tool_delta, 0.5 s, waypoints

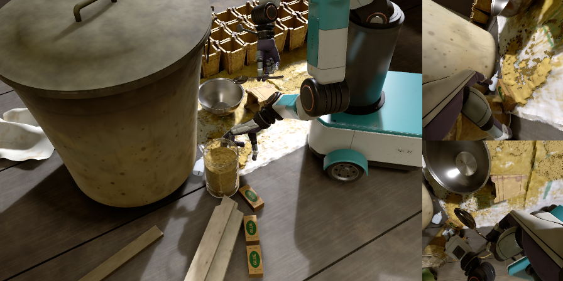R 131 966 1214, -18 27 -95, 29 93 21, 0, tips 15 41 121, 24 53 121, 6 55 122, -8 29 64, -17 31 56. L 43 1124 1008, -20 86 -47, 92 0 -38, 93, tips 15 10 122, 24 -103 119, 7 -105 122, -9 -31 78, -18 -32 70. Camera 1204, -3 72 69, 100 4 0

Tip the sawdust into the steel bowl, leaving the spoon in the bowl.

R506533426497506484500t501512495i499494497m500495498r500500499l500500501 L498464519500491500500t500500500i500499500m500500500r500500499l500500500
